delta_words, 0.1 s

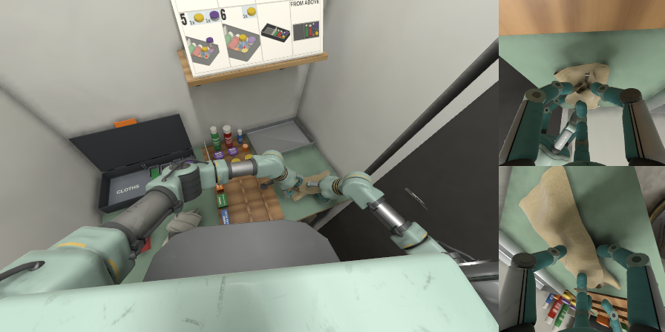R 300 692 364, -16 88 45, -70 22 -68, 54, tips 0 -35 147, 30 17 146, -30 18 146. L 187 674 360, 49 87 11, -61 25 75, 32, tips 0 24 147, 21 -12 147, -20 -12 147. Base. Head -5 55. Camera 1532, 0 82 57, 100 0 0

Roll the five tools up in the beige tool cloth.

R left 3 down 2 away 8 close 1t500502500i499499500m501499500 L right 0 open 1t500500500i500499501m500500500 B500500500
